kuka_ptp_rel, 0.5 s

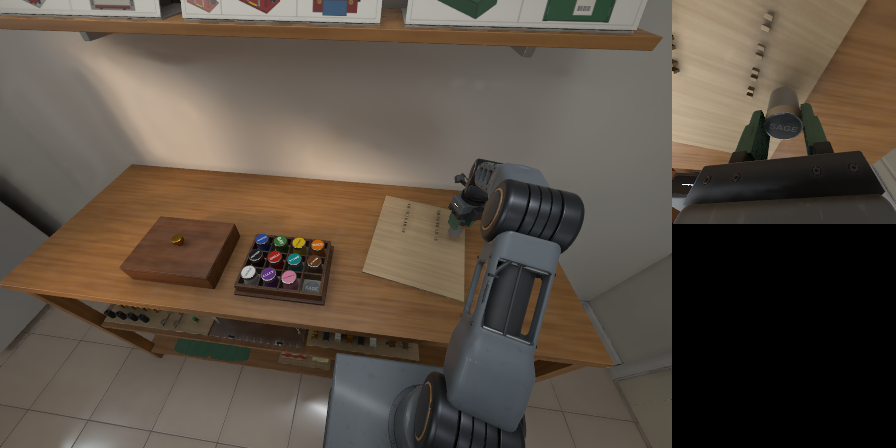R joints 15 46 75 0 59 -36, 599 -149 973, 0 0 -100, 35 -94 1, 40. Torso joints 543. Base. Camera 18 176 1569, 66 8 -75, 13 -99 0

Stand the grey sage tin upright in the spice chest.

PTP_REL {A1 -9.23, A2 -14.97, A3 19.75, A4 0.25, A5 -4.71, A6 -5.45}
GRIP(1.4)
